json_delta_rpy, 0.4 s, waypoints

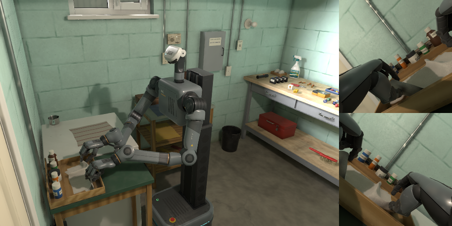R 678 7 53, 58 2 -82, 82 1 58, 7, tips 17 30 123, 25 63 125, 6 44 75, -13 40 66. L 688 194 54, 57 2 -82, -82 -4 -58, 9, tips 17 -29 123, 25 -66 125, 6 -44 75, -13 -40 66. Base. Camera 871 1272 886, -47 -78 -41, -86 51 1

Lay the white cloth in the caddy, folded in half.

{"right": {"position": {"x": -25.6, "y": 1.8, "z": 32.6}, "rotation": {"roll": 0.0, "pitch": 3.5, "yaw": 0.1}, "grip": 0.26, "thumb": {"thumb_x": 0.0, "thumb_y": -13.4, "thumb_z": 0.0}, "index": {"index_x": 1.1, "index_y": 13.4, "index_z": 0.0}, "middle": {"middle_x": 0.0, "middle_y": 0.0, "middle_z": 0.4}, "ring": {"ring_x": -0.4, "ring_y": 0.0, "ring_z": -0.3}}, "left": {"position": {"x": -25.5, "y": 2.2, "z": 32.4}, "rotation": {"roll": -0.1, "pitch": 3.5, "yaw": -1.4}, "grip": 0.08, "thumb": {"thumb_x": 0.1, "thumb_y": 0.6, "thumb_z": 0.0}, "index": {"index_x": 0.0, "index_y": 2.1, "index_z": -0.4}, "middle": {"middle_x": 0.0, "middle_y": 0.3, "middle_z": -0.2}, "ring": {"ring_x": -0.4, "ring_y": 0.1, "ring_z": -0.3}}}
